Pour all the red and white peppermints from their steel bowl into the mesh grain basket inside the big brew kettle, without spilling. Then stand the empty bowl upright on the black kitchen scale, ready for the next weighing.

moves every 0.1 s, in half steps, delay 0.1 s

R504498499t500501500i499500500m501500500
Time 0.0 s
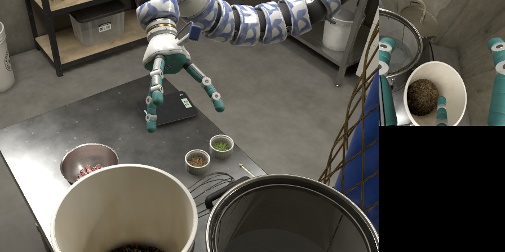C543 R501638409521548415403498475142t500418647i571541647m429541647e517644510

R504502501500502500500t500512500i490494500m510494500
R503506508502504498500
R499518518503508495500t500511500i491495500m509495500
R497530529504514491500t500507499i491495499m509495499
R491546542506520489500t500506500i491495500m509495500
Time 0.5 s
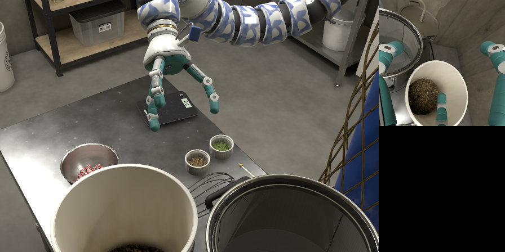C543 R500639410520549415403500477124t500430647i561535647m439535647e517645512

R488560555507528484500t500505500i491495500m509495500
R484574568509532480500t500506500i490494500m510494500
R485586576508536478500t500507500i490494500m510494500
R484588580508538476500t500508500i490494500m510494500
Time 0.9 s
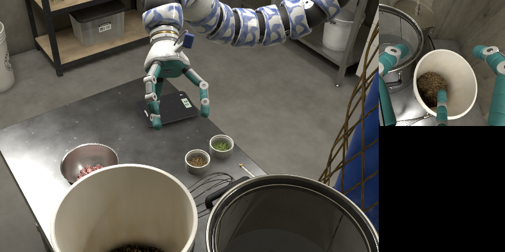C543 R498649419511551415401509492104t500437647i551529647m449529647e519654523

R482592581508540476500t500508500i490494500m510494500
R482590581506542477500t500508500i490494500m510494500
R482592581504542477500t500508500i490494500m510494500
R480590581502542475500t500508500i495497500m505497500
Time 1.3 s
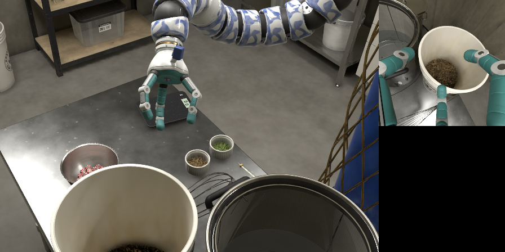C543 R494665433498554416404523517079t500447647i539522647m461522647e524664539

R483592582500542476500t500511500i495497500m505497500
R481592583498542478500t500512500e542538596
R481594585498542478500t500503499i493496498m507496498e545534591
R481592583498542478500t500512497i482490494m518490494e546530587
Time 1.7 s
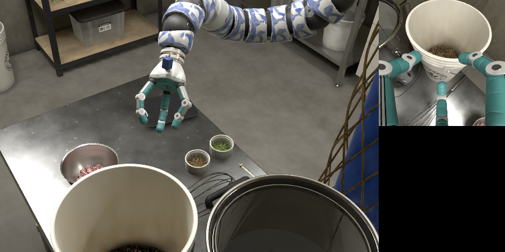C543 R489681448484555418416536540061t500459647i532518647m468518647e531673555

R481592583496542476500t500505499i495497499m505497499e547536577
R479590583494542479500t500503500i505503501m495503501e547542569
R479590583494542479500t500498502e549560554
R477588584494542479500t500498501
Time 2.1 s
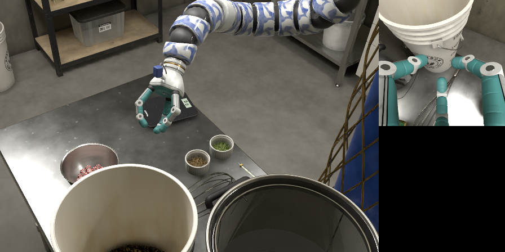C543 R485698462472557423434547559043t500466645i524514645m476514645e539679570

R477588584492542477500
R477588584491540475500
R475586584489540475500
R472582582489540475500
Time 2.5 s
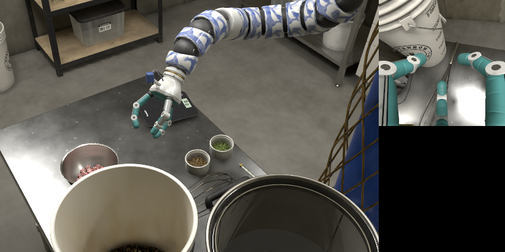C543 R480714477461558428458558570056t500464646i531518646m469518646e548689578

R472584582489540475500e531534537
R470580583491540475500
R468576581489540475500
R466576583489540475500
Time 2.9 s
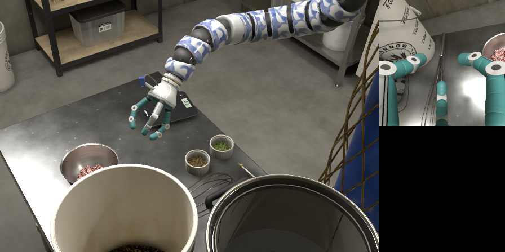C543 R474728492454560435485567572056t500464646i531518646m469518646e553695585

R468576583489540475500
R468576581489540475500e515530516
R468576583489540475500e511528514
R467578585487540476500e508528513
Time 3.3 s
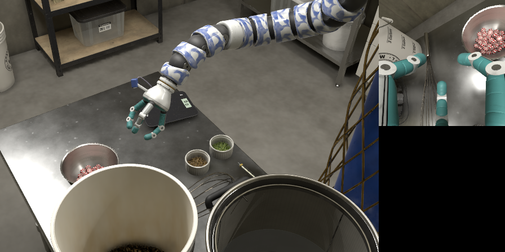C543 R468742506448563442512572568056t500464646i531518646m469518646e557701588

R467576585488540478500e506528509
R466572581488540480500
R467570577491540481500
R471560566491534483500
